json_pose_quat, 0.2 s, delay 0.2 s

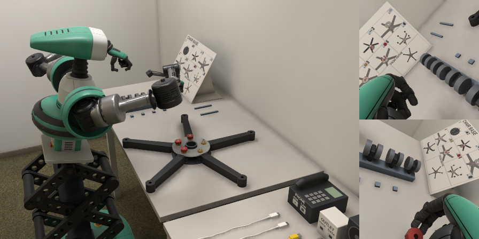R 504 91 141, -1 2 -100, 47 88 2, 21, tips 15 29 124, 24 66 125, 7 64 125, -10 43 56, -22 42 51. L 356 462 182, 1 1 -100, -97 26 -1, 21, tips 17 -22 107, 17 -72 108, 7 -44 75, -9 -40 66, -22 -39 60. Base. Camera -85 -1573 954, 31 83 -46, 93 -37 -3
{"right": {"position": [0.504, 0.091, 0.141], "rotation": [0.005, -0.241, -0.970, -0.010], "gripper": 0.021, "thumb": [0.015, 0.029, 0.124], "index": [0.024, 0.066, 0.125], "middle": [0.007, 0.064, 0.125], "ring": [-0.010, 0.043, 0.056], "little": [-0.022, 0.042, 0.051]}, "left": {"position": [0.356, 0.462, 0.182], "rotation": [0.008, -0.610, 0.793, -0.001], "gripper": 0.021, "thumb": [0.017, -0.022, 0.107], "index": [0.017, -0.072, 0.108], "middle": [0.007, -0.044, 0.075], "ring": [-0.009, -0.040, 0.066], "little": [-0.022, -0.039, 0.060]}, "base": [0.000, 0.000, 0.000]}

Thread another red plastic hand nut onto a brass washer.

{"right": {"position": [0.517, 0.023, 0.141], "rotation": [0.006, 0.047, -0.999, -0.008], "gripper": 0.006, "thumb": [0.018, 0.048, 0.118], "index": [0.022, 0.056, 0.122], "middle": [0.006, 0.054, 0.121], "ring": [-0.011, 0.042, 0.056], "little": [-0.021, 0.042, 0.051]}, "left": {"thumb": [0.016, -0.022, 0.107], "index": [0.017, -0.071, 0.108], "middle": [0.006, -0.044, 0.075], "ring": [-0.010, -0.040, 0.065], "little": [-0.021, -0.039, 0.059]}}
